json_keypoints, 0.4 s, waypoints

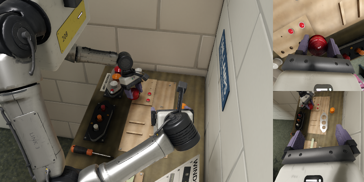R 407 -102 379, -21 80 -56, 97 25 -1, 94. L 214 256 84, 30 -22 -93, -56 -83 1, 54. Camera 423 -656 1010, -15 70 -70, 98 20 -1
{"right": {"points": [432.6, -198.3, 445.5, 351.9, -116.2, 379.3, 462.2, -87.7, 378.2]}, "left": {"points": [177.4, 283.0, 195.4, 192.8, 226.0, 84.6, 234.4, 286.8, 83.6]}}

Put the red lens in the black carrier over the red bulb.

{"right": {"points": [432.7, -198.2, 445.1, 352.0, -116.1, 378.8, 462.4, -87.6, 377.8]}, "left": {"points": [80.3, 227.2, 206.9, 84.4, 166.6, 98.5, 135.8, 205.1, 97.9]}}
